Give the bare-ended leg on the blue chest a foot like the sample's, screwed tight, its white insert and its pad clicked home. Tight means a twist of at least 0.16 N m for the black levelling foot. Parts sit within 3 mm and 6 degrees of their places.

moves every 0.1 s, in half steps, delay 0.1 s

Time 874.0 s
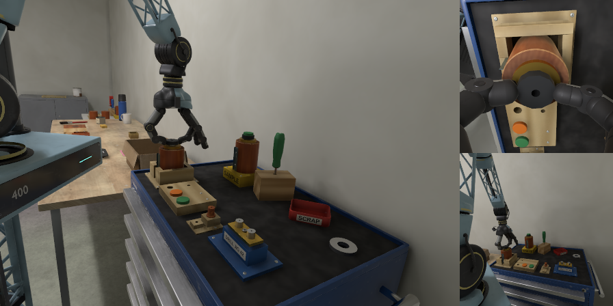C516 R452551461500600500596500529035t500469657i530594676m500528659r470601673e405397399

R502500499500586500500r500494503
R502500499500586500500
R499500498500586500500
R499500498500586500500
R499500498500586500500
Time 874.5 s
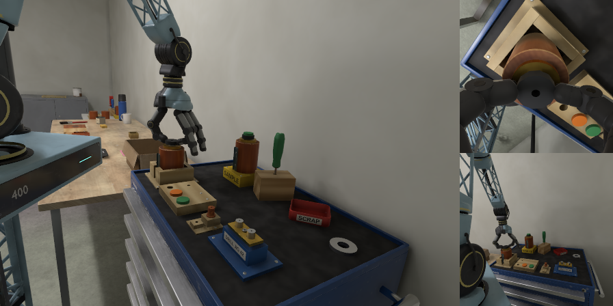C516 R452551461500600500588500452035t500469657i530594676m500528659r470596676e403397400

R502500499500586500500
R502500499500586500500
R501500497500586500500
R499500498500586500500
R499500498500586500500
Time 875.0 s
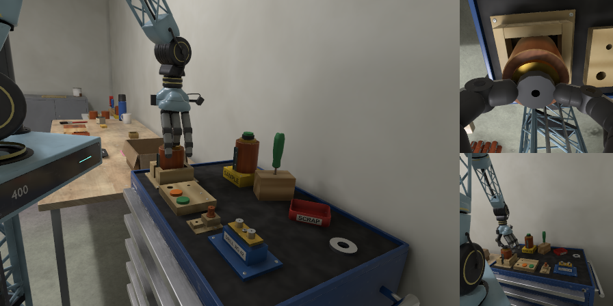C516 R452552460500600500527500404035t500469657i530594676m500528659r470596676e401397402

R499500498500586500500
R499500498500586500500
R499500498500584500500
R501498497500574500500
R501498497500558500500
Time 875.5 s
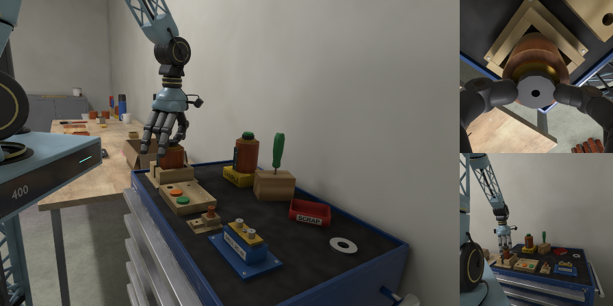C516 R452551460500600500453500412035t500469657i530594676m500527659r470596676e399397404

R500500500500532500500
hold
hold
R499500498500500500500t500505499m500493498r500498500
Rt500503499m500496499r500499500
Rt500504499m500495499
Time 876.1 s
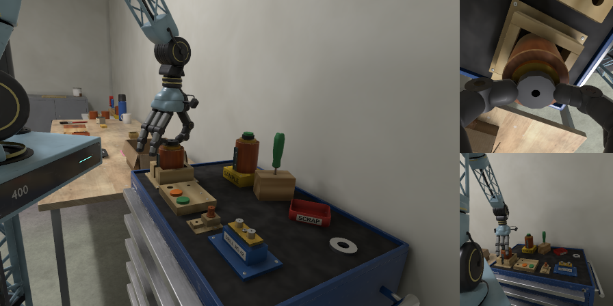C516 R452551460500600500441500420036t500469658i530594676m500528660r470594676e399397404

Rt500504499m500495499
Rt500501500m500498500
R501500497500498500500t500499500m500500499
R501500497500496500500m500501500
R499500498500490500500t500499500
R500500500500476500500m500501500
R500500500500458500500t500498500m500502500
